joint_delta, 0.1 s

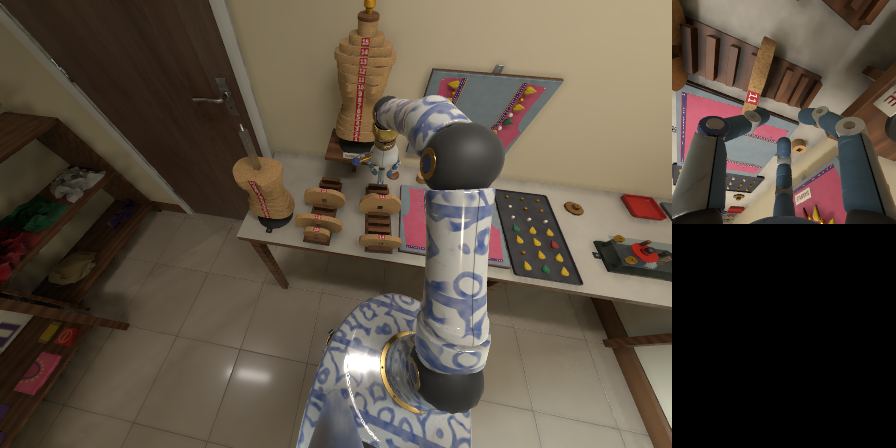R joints -23 38 3 79 -11 58 23, 586 210 172, 15 -8 -99, 98 14 13, 38, tips 0 -27 146, 23 14 146, -23 14 146. Torso joints 492. Base. Camera 5 174 743, 50 18 -85, 33 -94 0

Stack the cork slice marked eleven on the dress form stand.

R542502530524528499428501t500499500i500500500m500500500 B500500500
